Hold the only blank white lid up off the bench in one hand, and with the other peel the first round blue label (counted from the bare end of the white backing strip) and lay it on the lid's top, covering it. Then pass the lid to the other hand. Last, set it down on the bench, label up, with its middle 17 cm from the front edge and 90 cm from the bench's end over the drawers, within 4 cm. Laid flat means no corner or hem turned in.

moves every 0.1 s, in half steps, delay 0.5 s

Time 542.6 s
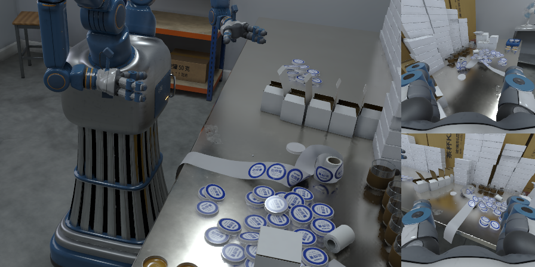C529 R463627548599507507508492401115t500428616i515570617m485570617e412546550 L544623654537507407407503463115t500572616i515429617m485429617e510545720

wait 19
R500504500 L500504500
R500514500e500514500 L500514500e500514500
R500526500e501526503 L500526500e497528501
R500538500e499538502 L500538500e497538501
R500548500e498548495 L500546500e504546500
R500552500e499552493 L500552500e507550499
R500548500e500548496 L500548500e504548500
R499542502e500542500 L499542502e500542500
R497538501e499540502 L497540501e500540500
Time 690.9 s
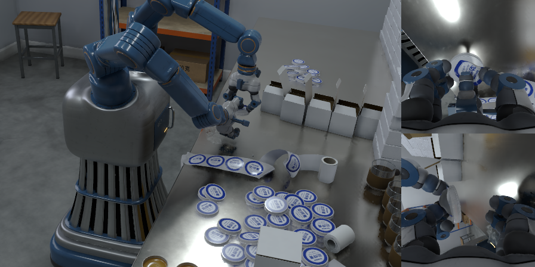C529 R540678603551540576477592467062t500457613i515541614m485541614e462599545 L544667609500600500583500444041t500528615i517465618m484464618e475587634

R498500487
R498500487
R498500486
R498500487t500503499
R498500490
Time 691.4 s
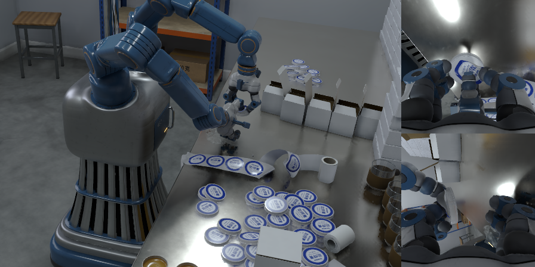C529 R540679601551541576477591466063t500455613i515541614m485541614e462599545 L544667609500600500583500444041t500529616i517465618m484464618e475587634

R499500493
hold
hold
hold
hold
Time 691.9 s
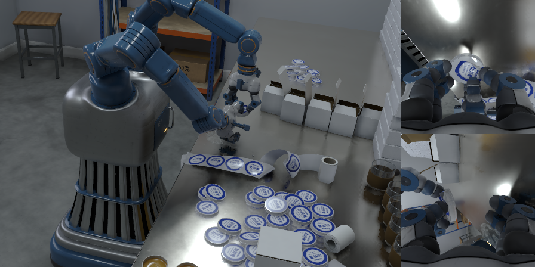C529 R539679597551541576477591466061t500457612i515541614m485541614e461599544 L544667609500600500583500444041t500529616i517466617m484464618e475587634

hold
Rt500500501
hold
hold
hold
hold
Rt500500499
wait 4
R499496502t500500501
R498492504
R496492507
R497492510
R499494511
R498494512
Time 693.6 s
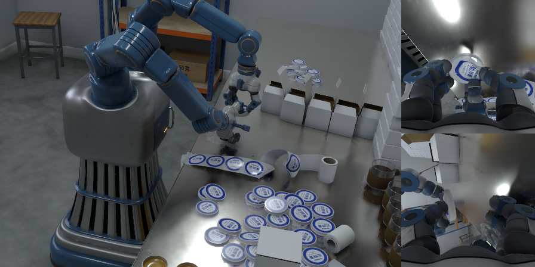C529 R539679597551541576477591466062t500457612i515541614m485541614e461599544 L544667609500600500583500444041t500529616i517466617m484464618e475587634

R498492512
R497492510
R498496508
hold
hold
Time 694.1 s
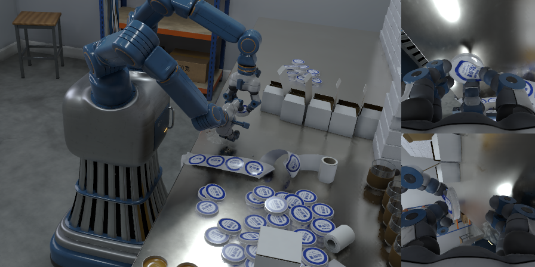C529 R539677599551541576477591466062t500457613i515541614m485541614e461598545 L544667609500600500583500444041t500529616i517466617m484464618e475587634

hold
R503502504
R504504509
R506506510501500503500
R506506510
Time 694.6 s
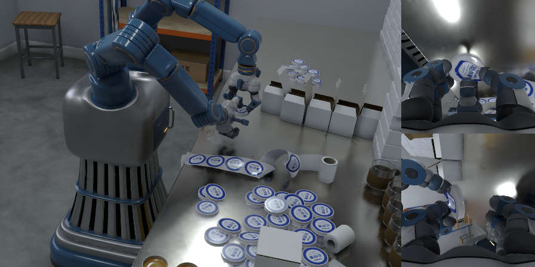C529 R539676601551541576477591466062t500457613i515541614m485541614e461597545 L544667609500600500583500444041t500529616i517466617m484464618e475587634

R506504510
R507502508
R507500508
R505500507
R505500507t500500499
R507500508
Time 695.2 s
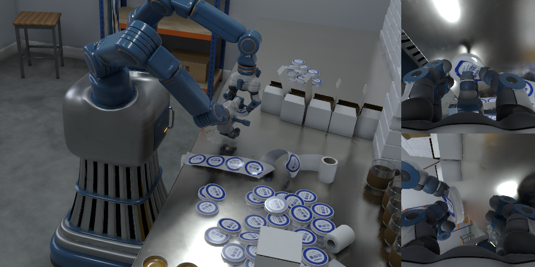C529 R540678603550541576476591466062t500457613i515541614m485541614e463598545 L544667609500600500583500444041t500529616i517466617m484464618e475587634

R508500506
R506500505
R506498505
R506498505
hold
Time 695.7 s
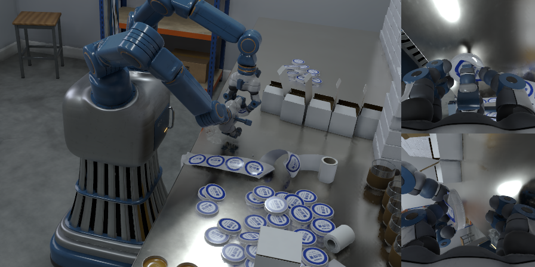C529 R542678605550541576476591466062t500457613i515541614m485541614e464599546 L544667609500600500583500444041t500529616i517466617m485464618e475587634

hold
hold
R501498503
R504500505
R506500505
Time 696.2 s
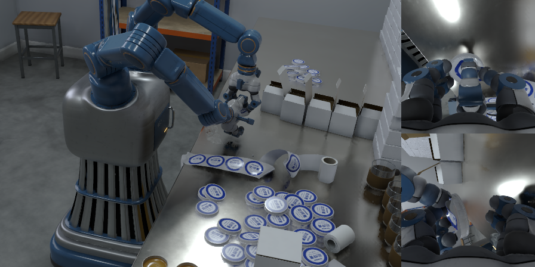C529 R544678607550541576476591466062t500457612i515541614m485541614e466600546 L544667609500600500583500444041t500529616i517466617m485464618e475587634

R504500505
R504498505
R504500505t500500501
hold
hold
R500498500
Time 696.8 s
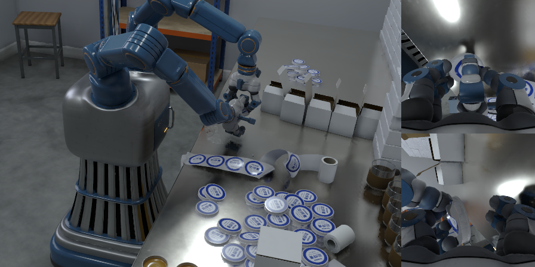C529 R545678608550541576476591466062t500457612i515541614m485541614e467600547 L544667609500600500583500444041t500529616i517466617m485464618e475587634

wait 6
Rt500501499
hold
hold
hold
hold
hold
R497500501
R495502502
R495500502
R494500503t500500501
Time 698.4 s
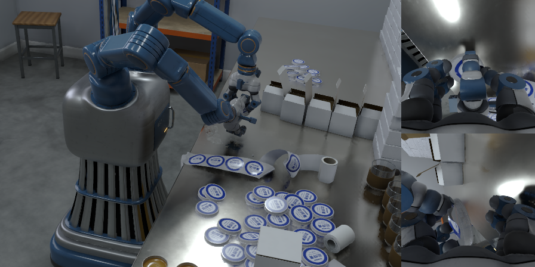C529 R545678608550541576476591466061t500457612i515541614m485541614e467600547 L544667609500600500583500444041t500529616i517466617m485464618e475587634

R492500503
R492500503
R492498503
R492498503
R491500500
R491500500
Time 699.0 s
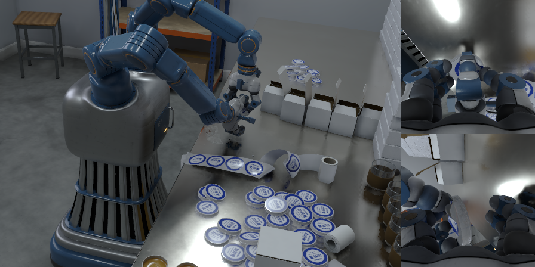C529 R544678609550541576476591466061t500457612i515541614m485541614e467601547 L544667609500600500583500444041t500529616i517466617m484464618e475587634

R492500498t500500499
R493500496
R491500495
R491500495
R494498495
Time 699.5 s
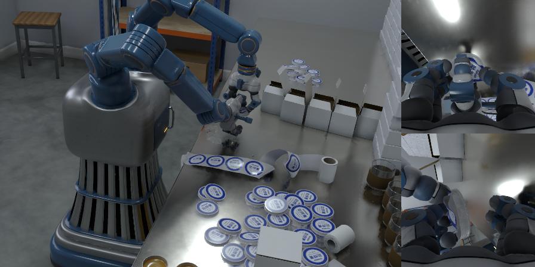C529 R542678609550541576476591466062t500457613i515541614m485541614e466600546 L544667609500600500583500444041t500529616i517466617m484464618e475587634

R496498495
R496500498
R498500499
hold
hold
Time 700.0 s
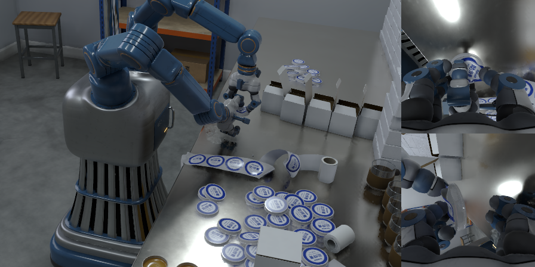C529 R540678608550541576476591466062t500457612i515541614m485541614e464600545 L544667609500600500583500444041t500529616i517466617m484464618e475587634

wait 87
R495494488
R488488476
R480486465
R475488457
R468492449e463486492
R460494443e460488490
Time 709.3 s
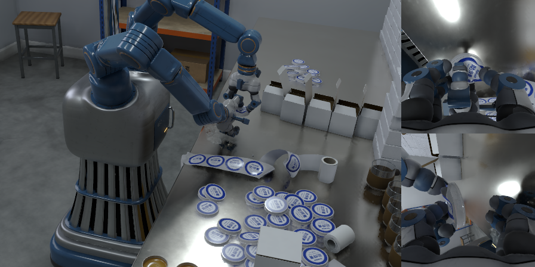C529 R540678607550541576476591466062t500457612i515541614m485541614e463599545 L544667609500600500583500444041t500529616i517466617m484464618e475587634

R454494437e462484496 L498500499500502500500
R456492441 L500502500500506500500
R474494464 L499508502500514500500
L499510502500522500500
R500500500 L500514500500528500500
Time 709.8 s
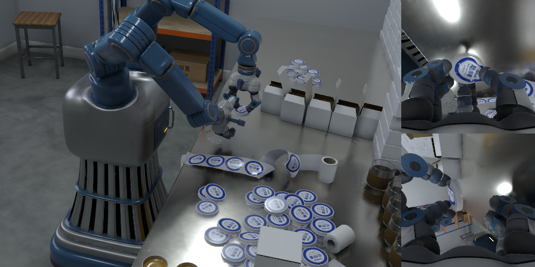C529 R534675597550542576476591466062t500457612i515541614m485541614e457595545 L544667609500600500583500444041t500529616i517466617m484464618e475587634

L500518500500532500500
L499518502500534500500
R500500500 L499518502500536500500
L500518500498536499500
L500518500500536500500
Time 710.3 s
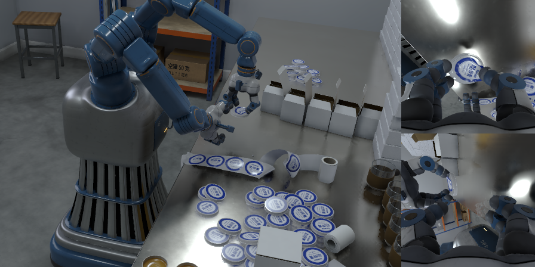C529 R526674585550541576476591466062t500457612i515541614m485541614e450591544 L544669609500600500577500436041t500529616i517466617m484464618e476587634

L499518502500534500500
L499518502500534500500
L500518500500536500500
L500518500500536500500
L500518500500536500500
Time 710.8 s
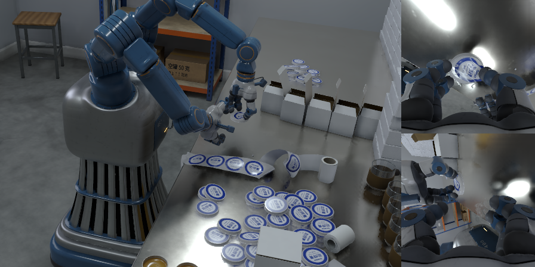C529 R526674586550541576476591466062t500457612i515541614m485541614e450591544 L544674609499600500552500415041t500529616i517466617m484464618e479587635

L499518502500534500500
L499518502500534500500
L499518502500536500500
L498518499500534500500e505506498
L500518500498528499500
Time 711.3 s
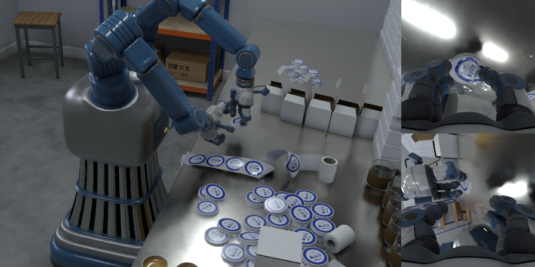C529 R526674586550541576476591466062t500457612i515541614m485541614e450591544 L544679609499600500521500402041t500529616i517466617m484464618e482587636

L499518502500520500500
L499518502500514500500
L500516500500508500500
L500514500
L500510500
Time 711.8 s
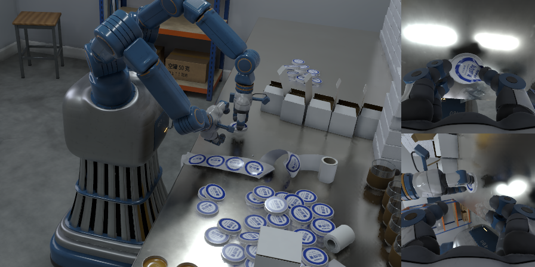C529 R526674586550541576476591466062t500457612i515541614m485541614e450591544 L544685609500600500485500401041t500529616i517466617m484464618e485589637

hold
hold
hold
L500500500500500500500
hold
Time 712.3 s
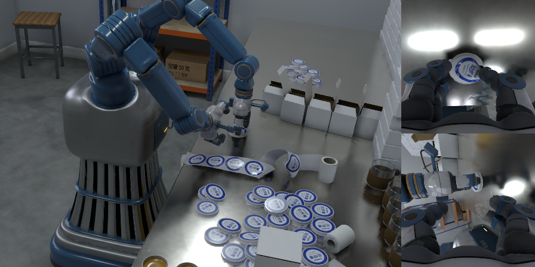C529 R526674586550541576476591466062t500457612i515541614m485541614e450591544 L544689609499600500476500403041t500528616i517466617m484464618e487590637

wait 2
Lt500486494
Lt500493497i498507498m500510497
Lt500503500i498501500m500504499
Lt500508500i498498500m500501499
Lt500509500i498497500m501500499
Lt500509500
Lt500504500i499498500
Lt500501500
hold
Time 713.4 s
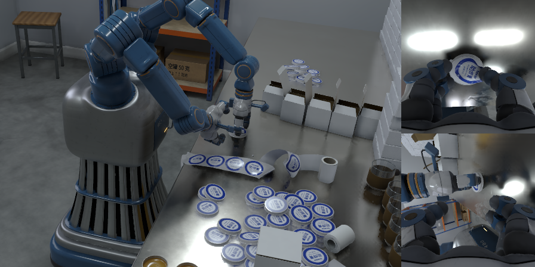C529 R526674586550541576476591466062t500457612i515541614m485541614e450591544 L544689609499600500476500403041t500530616i517467617m484465618e487591637

L499498502
L499496502
L499492502
L498490499501498498500
L498488499501494498500
L498488499500488500500
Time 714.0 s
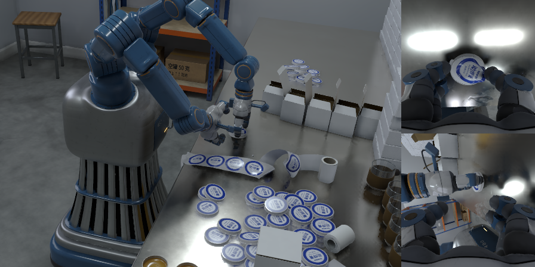C529 R526674586550541576476591466062t500457612i515541614m485541614e450591544 L544689609499600500476500403051t500538616i515464617m485464617e487591637

L500492500499480502500
L499494502500474500500
L499498502500468500500
L497500501500464500500
L499500502500462500500
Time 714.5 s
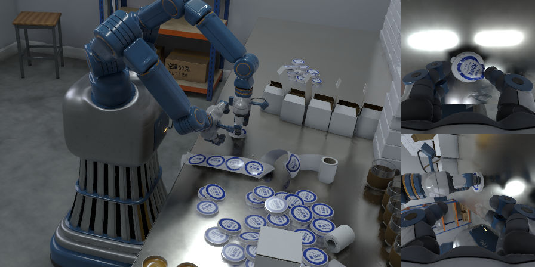C529 R526674586550541576476591466062t500457612i515541614m485541614e450591544 L544687609500600500479500402051t500537616i515464617m485464617e486590637

L497498501500462500500
L498498499500462500500
L500500500500462500500
L499500502500464500500
L499500502500464500500
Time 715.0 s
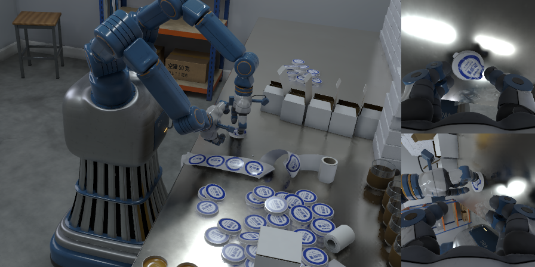C529 R526674586550541576476591466062t500457612i515541614m485541614e450591544 L544686610500600500511500401051t500537616i515464617m485464617e484590635

L497500501500464500500
L497500501500462500500
L499498502500462500500
L499498502500464500500
L497500501500464500500
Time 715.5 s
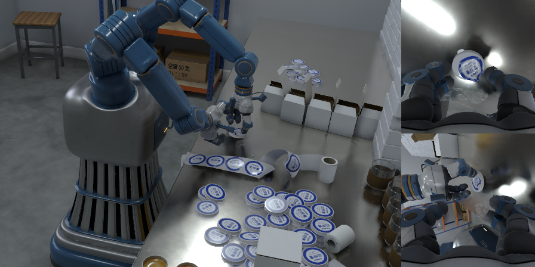C529 R526674586550541576476591466062t500457612i515541614m485541614e450591544 L543686610500600500542500409051t500537616i515464617m485464617e482591634

L497500501500462500500
L497500501500462500500
L499500502500464500500
L500500500500470500500
L500502500500476500500
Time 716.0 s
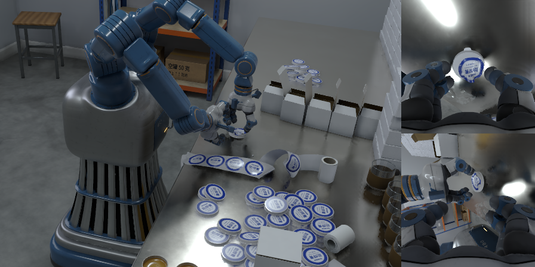C529 R526674586550541576476591466062t500457612i515541614m485541614e450591544 L543686610499600500574500432051t500537616i515464617m485464617e479593631

L500504500500482500500
L499504502500488500500
hold
L498500499
hold
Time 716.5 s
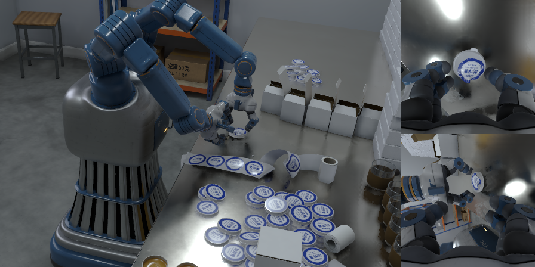C529 R526674586550541576476591466062t500457612i515541614m485541614e450591544 L543686610500600500590500456051t500537616i515464617m485464617e478595630

hold
L500504500
L501510498e499512493
L501512498
L501510498
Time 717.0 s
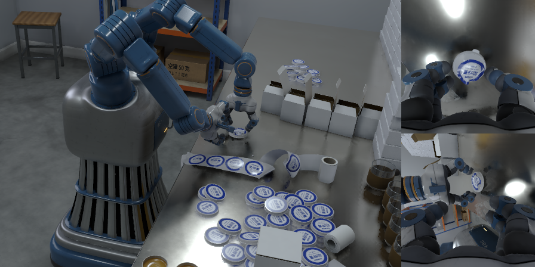C529 R526674586550541576476591466062t500457612i515541614m485541614e450591544 L543687610500600500593500463051t500537616i515464617m485464617e478595629

L501506498
L500506500
hold
hold
hold
